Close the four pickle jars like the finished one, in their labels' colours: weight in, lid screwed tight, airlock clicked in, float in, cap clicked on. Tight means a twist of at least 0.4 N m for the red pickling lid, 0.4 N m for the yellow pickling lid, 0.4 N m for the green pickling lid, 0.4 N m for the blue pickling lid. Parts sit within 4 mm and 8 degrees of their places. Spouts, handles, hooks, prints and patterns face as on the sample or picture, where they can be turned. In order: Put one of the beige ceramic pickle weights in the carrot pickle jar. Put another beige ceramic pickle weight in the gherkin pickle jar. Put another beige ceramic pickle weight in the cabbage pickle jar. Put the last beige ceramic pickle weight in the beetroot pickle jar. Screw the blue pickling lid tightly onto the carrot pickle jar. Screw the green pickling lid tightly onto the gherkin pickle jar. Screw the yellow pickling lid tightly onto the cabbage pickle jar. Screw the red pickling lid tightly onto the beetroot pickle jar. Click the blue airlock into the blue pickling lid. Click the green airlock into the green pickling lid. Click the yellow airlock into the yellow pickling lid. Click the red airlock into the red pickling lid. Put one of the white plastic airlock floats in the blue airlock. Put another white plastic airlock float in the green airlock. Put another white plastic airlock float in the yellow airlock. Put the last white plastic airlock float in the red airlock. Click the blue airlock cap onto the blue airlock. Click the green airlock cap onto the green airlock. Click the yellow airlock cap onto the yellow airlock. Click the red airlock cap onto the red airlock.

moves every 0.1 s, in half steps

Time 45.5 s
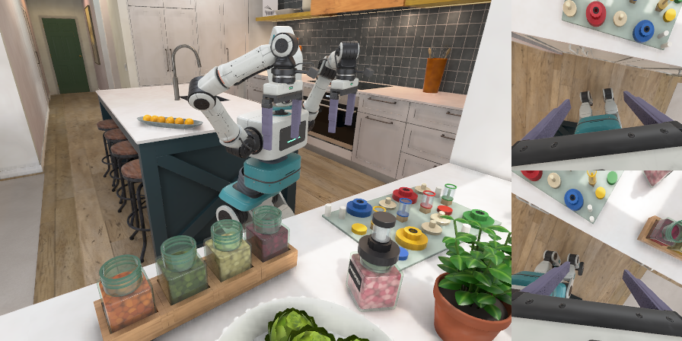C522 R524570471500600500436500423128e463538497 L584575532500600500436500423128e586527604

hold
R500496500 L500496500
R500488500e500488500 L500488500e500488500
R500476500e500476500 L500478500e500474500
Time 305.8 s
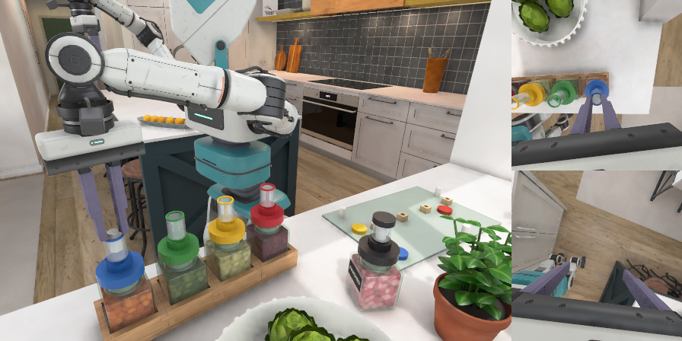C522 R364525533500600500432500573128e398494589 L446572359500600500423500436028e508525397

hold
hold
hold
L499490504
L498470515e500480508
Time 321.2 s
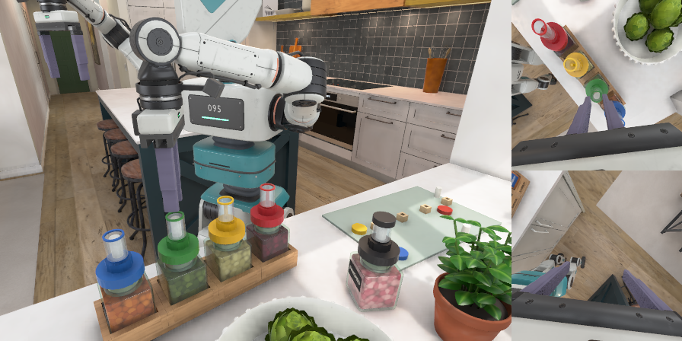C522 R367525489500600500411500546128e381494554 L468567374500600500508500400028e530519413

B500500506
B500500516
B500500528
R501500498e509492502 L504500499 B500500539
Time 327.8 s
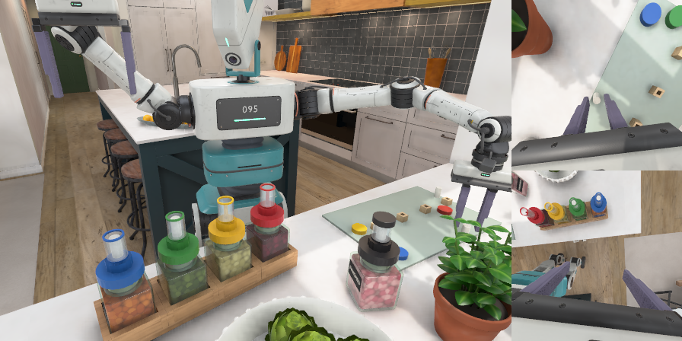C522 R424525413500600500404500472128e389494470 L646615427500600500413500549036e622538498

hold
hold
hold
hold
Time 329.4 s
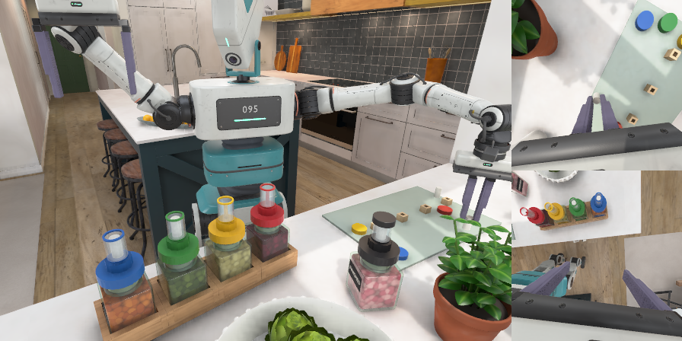C522 R424525413500600500404500472128e389494470 L646609427501600500413500549017e622535499

L479402497501502502500
L470396496501506502500
L464398495500512500500
L462400496500518500500e481454492
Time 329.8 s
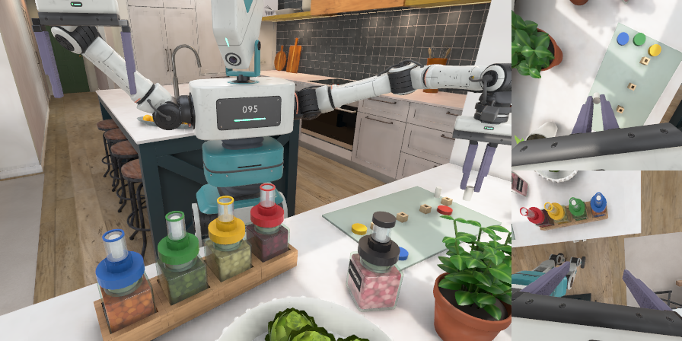C522 R424525413500600500404500472128e389494470 L639584426500600499416501555017e620527499

L462400496502522499500
L459400494502526499500
L453408494500530500500
L432436493501532502500
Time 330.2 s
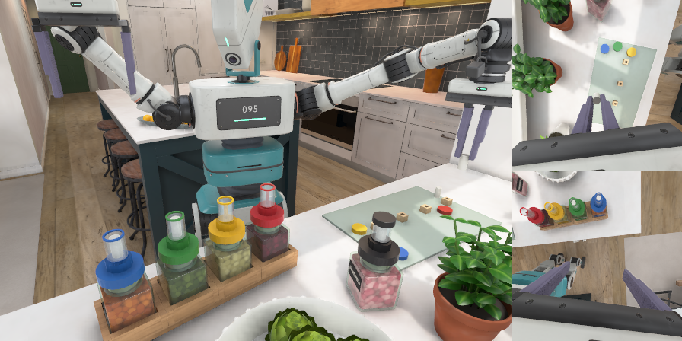C522 R424526413500600500404500472128e389494470 L628563425500600500429501571017e615518496

L411468490501532502500
L399488487500532500500
L393498487500534500500
L391500485501534502500e484484488
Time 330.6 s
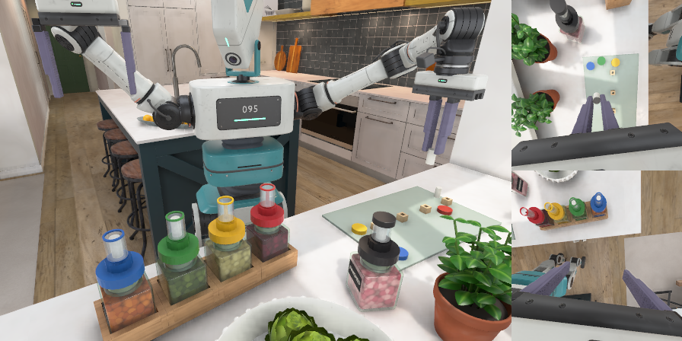C522 R424525413500600500404500472128e389494470 L609560423501600500447501585017e612514495

L393500487501532502500e479482483
L393500487501532502500
L393500487501530502500
L394500489501528502500
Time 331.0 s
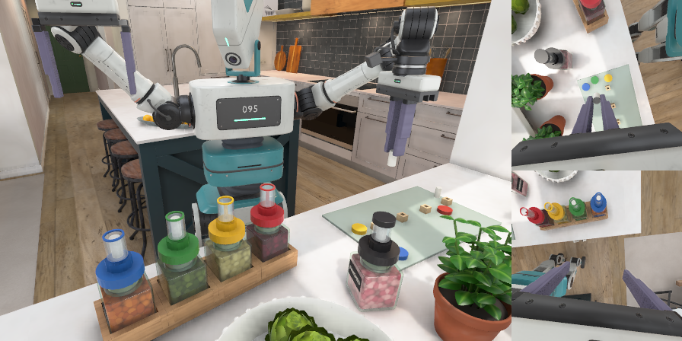C522 R424525413500600500404500472128e389494470 L585560421501600500469500595017e607511490

L397500488499526502500
L410500488499522502500
L432502493500518500500
L464502495
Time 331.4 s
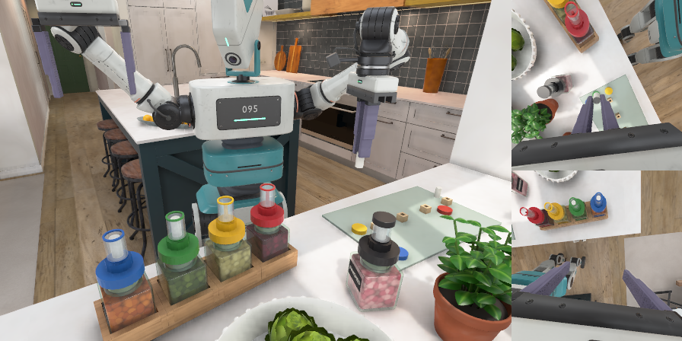C522 R424526413500600500404500472128e389494470 L564560418501600500487500599017e600508483

hold
L500498500
hold
hold
hold
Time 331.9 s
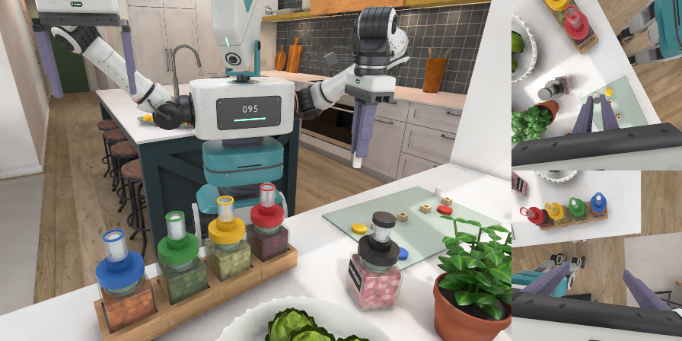C522 R424525413500600500404500472128e389494470 L564560418500600500487500599017e599508483

B500500497
B500500489
B500500477
R496500501e504492509 L498500499500502500500 B500500464
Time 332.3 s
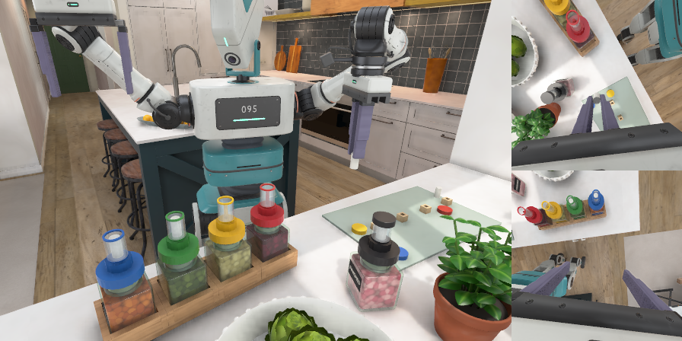C522 R420525416500600500403500476128e387494473 L560560416500600500491500600017e598508479

B500500453
B500500444
B500500437
R498500501 L498500501 B500500431
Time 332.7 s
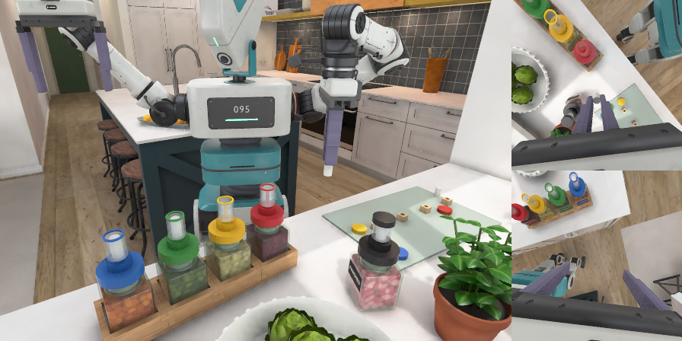C522 R403525429500600500400500492128e381493492 L541560405500600500508500600017e589508462

L498500501 B500500427
B500500425
B500500426
B500500428
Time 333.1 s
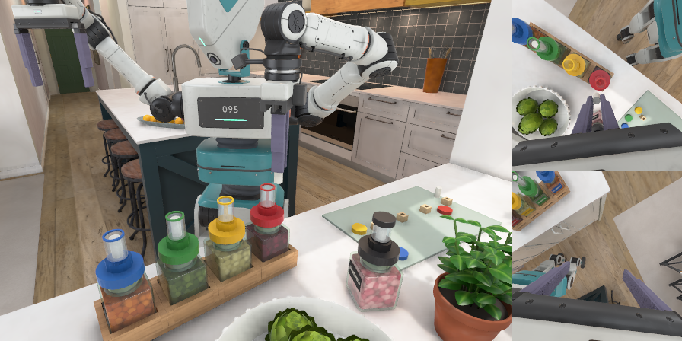C522 R384525452500600500401500515128e377493518 L513560397500600500531500595017e572508441

B500500432
B500500439
B500500447
B500500456
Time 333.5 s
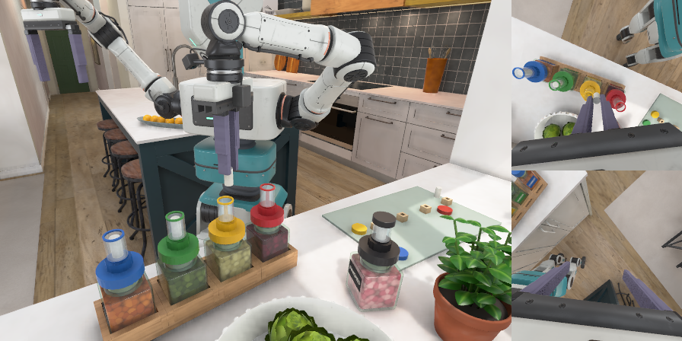C522 R372525473500600500406500534128e379493540 L489560395500600500548500588017e555508426

L502500499 B500500467
R501500498 B500500480
B500500492
Re490508494 L504500499
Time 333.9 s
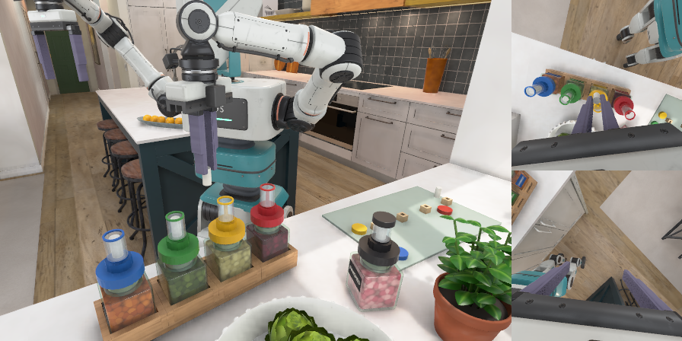C522 R369526482500600500408500540128e380493547 L480560395500600500554500584017e549508422

hold
L500500500
R500500500
hold
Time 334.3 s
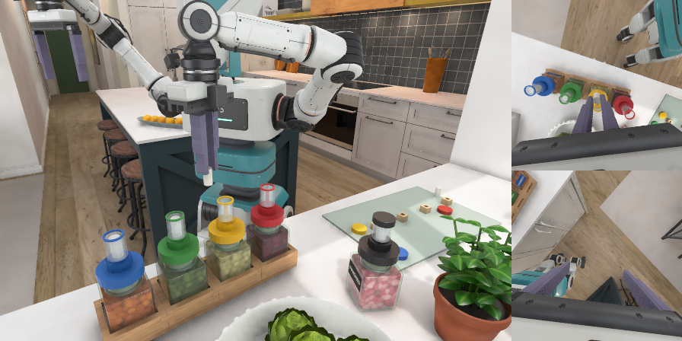C522 R370525481500600500408500540128e379494546 L481560395500600500554500584017e549508422

hold
L525502483
L545504467
L545516467
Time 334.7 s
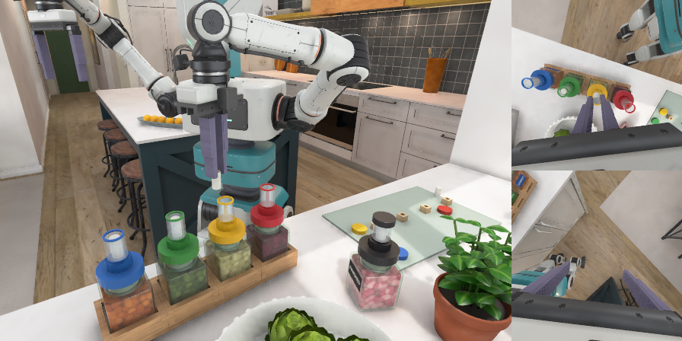C522 R370525481500600500408500540128e379494546 L487561391500600500554500584017e552510422

L533526475
L515528488
L505528497
L500526500
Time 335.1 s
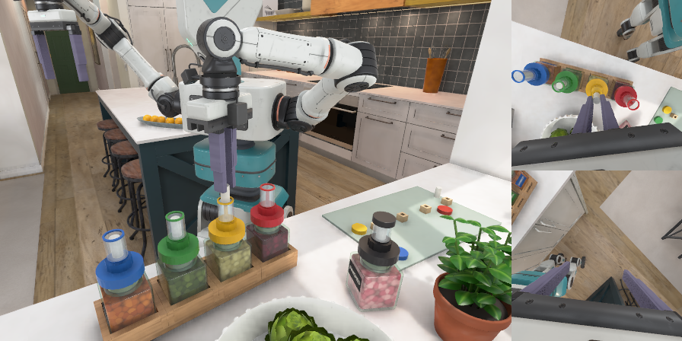C522 R370525481500600500408500540128e379494546 L490567388500600500554500584017e556513421

L500524500
L500526500
L500524500
L500514500
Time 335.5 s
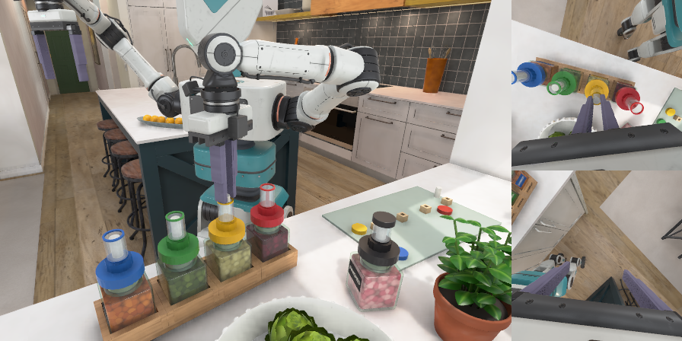C522 R370525481500600500408500540128e379494546 L490572388500600500554500584017e557515420

hold
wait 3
L500500500500500500511
hold
hold
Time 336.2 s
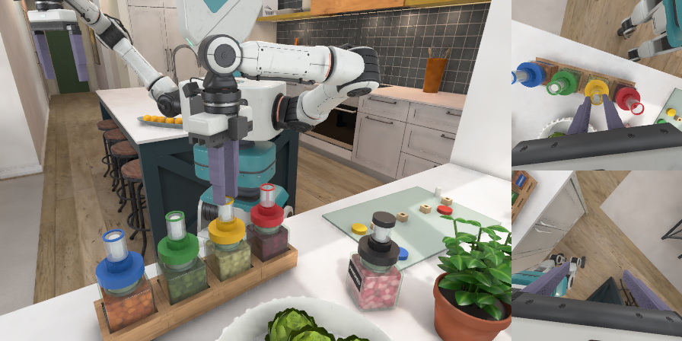C522 R370525481500600500408500540128e379494546 L490573388500600500554500584028e558515420

hold
L500488500
L500470500
L498468501
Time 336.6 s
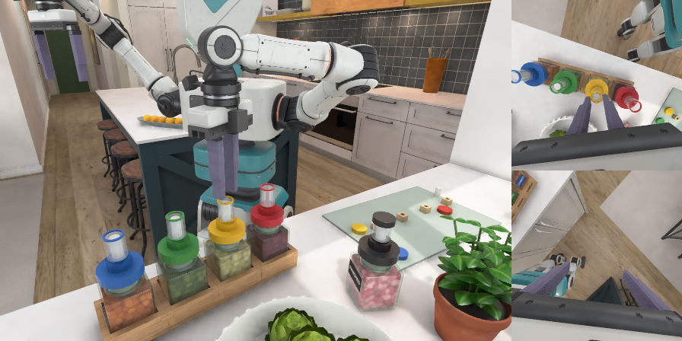C522 R370525481500600500408500540128e379494546 L490568388500600500554500584028e557514420

L501484502
hold
hold
hold
B500500503
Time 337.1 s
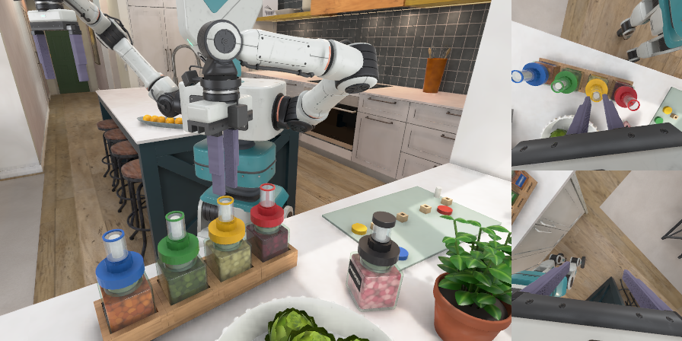C522 R370525481500600500408500540128e379494546 L490567389500600500554500584028e557513421

B500500511
B500500522
Re511492503 B500500533
R501500498 B500500543
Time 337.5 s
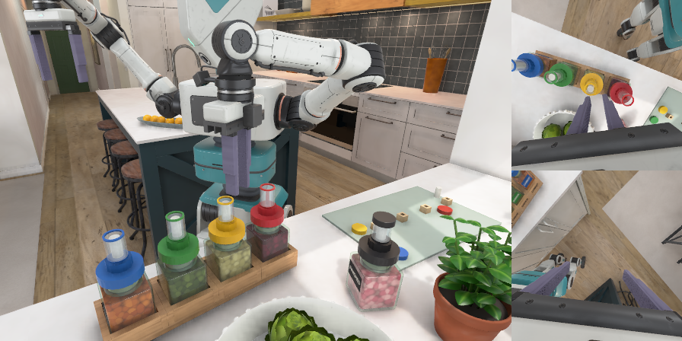C522 R372526474500600500406500534128e379494540 L498567389500600500549500587028e563513425

L502500499 B500500552
L502500499 B500500560
L502500499 B500500567
R502500499 B500500572
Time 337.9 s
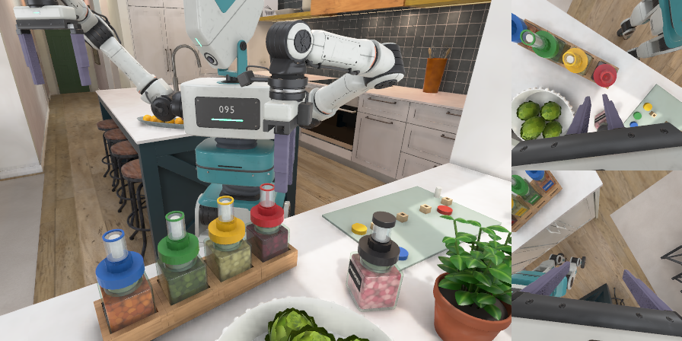C522 R383526453500600500401500517128e378493519 L522567392500600500532500595028e579514440

B500500575
B500500576
B500500576
B500500574
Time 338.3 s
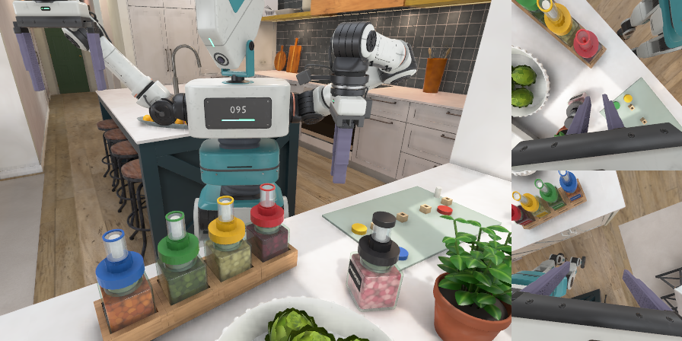C522 R400526432500600500400500496128e382493493 L548567402500600500512500599028e596514463

B500500570
B500500564
B500500557
B500500549
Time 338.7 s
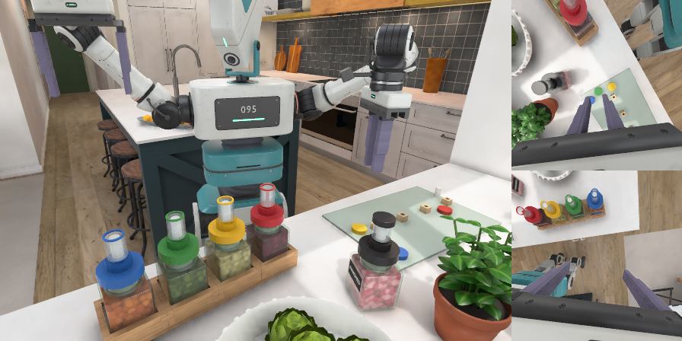C522 R423526414500600500404500473128e390493472 L574567418500600500489500599028e606514485

R498500501 B500500540
B500500529
L498500499 B500500518
R498500501
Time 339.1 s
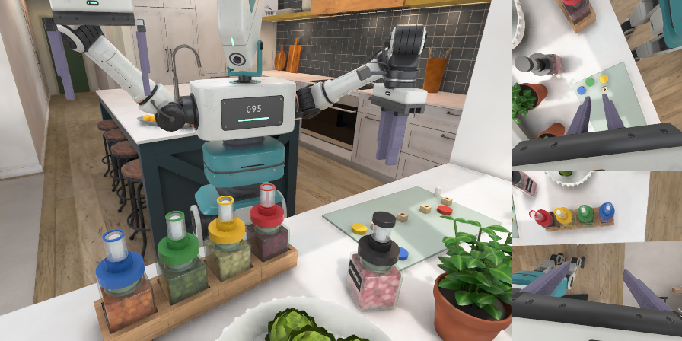C522 R433525408500600500407500464128e395493462 L584567427500600500480500598028e609514496

R496500501e492510492 L498500499
hold
hold
R502500499
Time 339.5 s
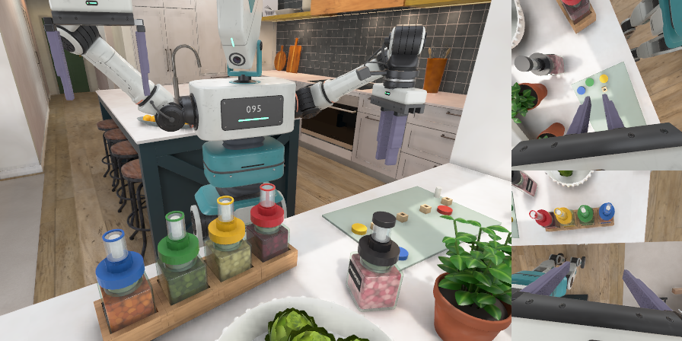C522 R433526408500600500407500464128e394494461 L584567426500600500480500598028e609513496

hold
hold
hold
L521512517500500500508
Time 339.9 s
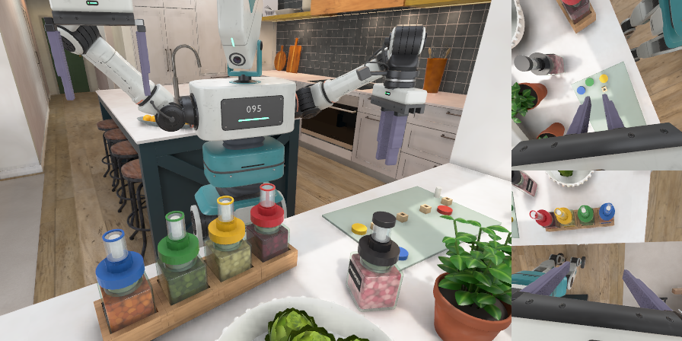C522 R433526408500600500407500464128e394494461 L584568427500600500480500598028e609513496

L542524534
L560532548
L569536556500502500500
L571538558
